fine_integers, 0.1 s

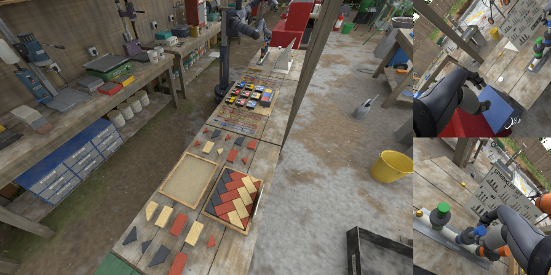R 440 -2 225, -1 2 -100, 100 6 -1, 19, tips 15 29 124, 23 63 125, 6 63 125, -10 43 56, -22 42 51. L 372 479 427, 0 0 -100, -94 35 0, 34, tips 15 -22 124, 24 -71 125, 6 -71 125, -10 -40 66, -21 -39 59. Base. Camera 864 -2421 959, -34 60 -72, 89 45 -5
43980,-155,22544,-21450,-22688,-101,1891,1529,2868,12401,2328,6257,12528,624,6263,12526,-975,4334,5563,-2207,4196,5111,37156,47889,42652,-17883,25812,72,3376,1490,-2234,12414,2379,-7078,12497,593,-7142,12536,-955,-4007,6571,-2096,-3922,5920,0,0,0

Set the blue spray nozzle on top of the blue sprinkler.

43989,-128,21735,-21455,-22691,-107,389,1727,4748,11807,2269,5428,12277,570,5429,12204,-985,4292,5570,-2151,4120,5138,37187,47907,42653,-17883,25814,69,3390,1470,-2275,12416,2385,-7061,12492,590,-7137,12539,-960,-3997,6568,-2145,-3921,5857,2,-1,3
